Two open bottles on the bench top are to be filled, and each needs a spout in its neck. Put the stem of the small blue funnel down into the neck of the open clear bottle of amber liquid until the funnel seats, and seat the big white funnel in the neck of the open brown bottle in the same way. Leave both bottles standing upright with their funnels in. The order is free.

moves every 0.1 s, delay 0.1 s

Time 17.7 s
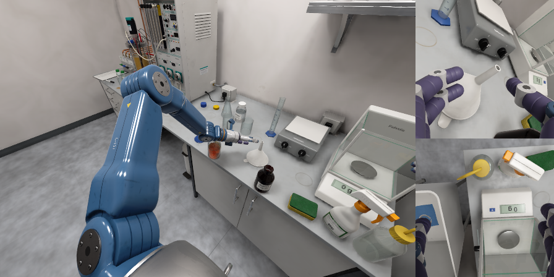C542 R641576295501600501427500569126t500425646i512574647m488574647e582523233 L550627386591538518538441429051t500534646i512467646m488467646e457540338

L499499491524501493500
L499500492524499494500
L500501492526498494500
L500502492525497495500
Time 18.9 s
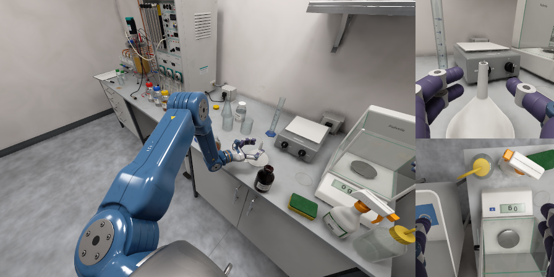C542 R641576296501600501427500569126t500425646i512574647m488574647e582523233 L557634382592500538538501408051t500534646i512467646m488467646e481555340

hold
L498499500
L499500501499500501500t500495500i500505500m500505500
L501502502
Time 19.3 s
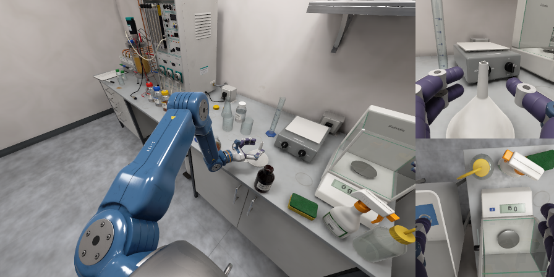C542 R641576296501600501427500569126t500425646i512574647m488574647e582523233 L558634382592501539539501408050t500534646i512467646m488467646e482555340

L504503503499500501500t500495500m500505500
L507506504t500494500i500505500m500505500
L508507505t500494500i500505500m500505500
L507505503t500494500i500505500m500505500
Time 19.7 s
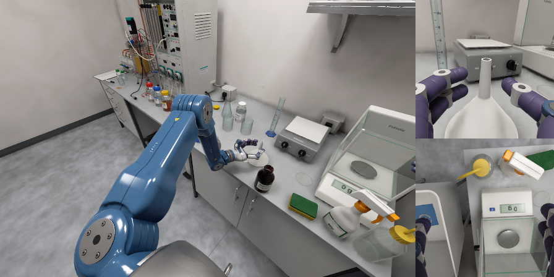C542 R641576296501600501427500569126t500425646i512574647m488574647e582523233 L560636384592502538538500408038t500528646i512473646m488473646e484557340

L504502501t500494500i500505500m500505500
Lt500494500i500505500m500505500
L498499499t500494500i500505500m500505500
Lt500494500i500505500m500505500
